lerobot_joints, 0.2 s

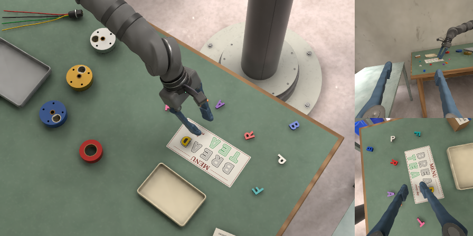R joints -5 85 -13 117 -117 58 -19, 458 -418 869, 38 23 -90, 53 -85 0, 34. L joints -7 59 -18 140 80 -16 141, 415 105 1029, 56 -83 -7, -80 -51 -32, 124. Camera 1026 -619 2265, -39 10 -91, 33 94 -4
{"right_j1.pos": -4.8, "right_j2.pos": 85.4, "right_j3.pos": -13.1, "right_j4.pos": 117.2, "right_j5.pos": -116.7, "right_j6.pos": 58.5, "right_j7.pos": -19.2, "right_grip.pos": 28, "left_j1.pos": -7.1, "left_j2.pos": 59.1, "left_j3.pos": -18.1, "left_j4.pos": 140.1, "left_j5.pos": 79.6, "left_j6.pos": -15.7, "left_j7.pos": 141.3, "left_grip.pos": 100}

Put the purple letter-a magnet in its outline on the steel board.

{"right_j1.pos": -6.7, "right_j2.pos": 84.5, "right_j3.pos": -14.2, "right_j4.pos": 128.7, "right_j5.pos": -130.6, "right_j6.pos": 60.7, "right_j7.pos": -0.7, "right_grip.pos": 28, "left_j1.pos": -7.1, "left_j2.pos": 59.0, "left_j3.pos": -18.1, "left_j4.pos": 140.1, "left_j5.pos": 79.6, "left_j6.pos": -15.8, "left_j7.pos": 141.3, "left_grip.pos": 100}
